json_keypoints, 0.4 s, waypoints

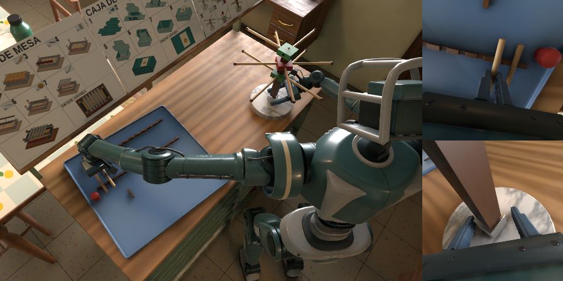R 565 53 860, 2 85 -52, 100 -2 0, 67. L 232 768 850, 0 0 -100, -56 83 0, 9. Base. Camera -319 466 1916, 53 -9 -84, -10 -99 4
{"right": {"points": [562.6, -49.4, 922.0, 521.6, 54.0, 859.6, 608.1, 52.2, 859.7]}, "left": {"points": [231.8, 768.1, 970.0, 224.3, 780.0, 850.0, 240.4, 756.2, 850.0]}, "base": [0.0, 0.0, 0.000]}

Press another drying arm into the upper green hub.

{"right": {"points": [560.3, -49.7, 901.1, 518.9, 50.1, 833.3, 605.4, 48.4, 833.1]}, "left": {"points": [211.1, 734.4, 1049.2, 207.5, 744.0, 929.2, 212.3, 724.6, 929.1]}, "base": [-0.1, 0.1, 0.000]}
